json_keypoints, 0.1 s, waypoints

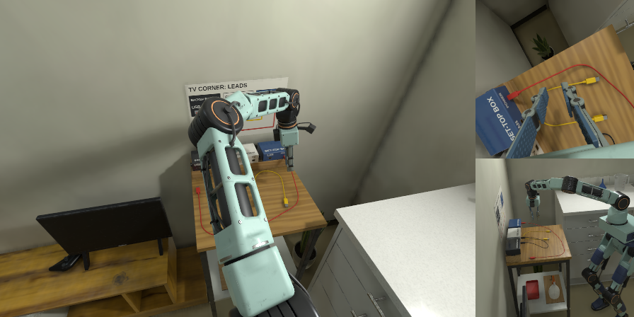R 448 -461 125, -9 -16 -98, -83 56 -1, 30. Base. Camera -8 88 698, 65 -43 -63, -55 -84 0
{"arm": {"points": [458.8, -441.7, 242.8, 468.3, -474.8, 125.2, 426.9, -446.7, 124.6]}, "base": [0.0, 0.0, 0.000]}

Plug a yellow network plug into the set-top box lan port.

{"arm": {"points": [456.3, -439.2, 244.6, 460.5, -472.8, 126.8, 424.2, -438.5, 126.3]}, "base": [-0.7, 0.1, 0.000]}
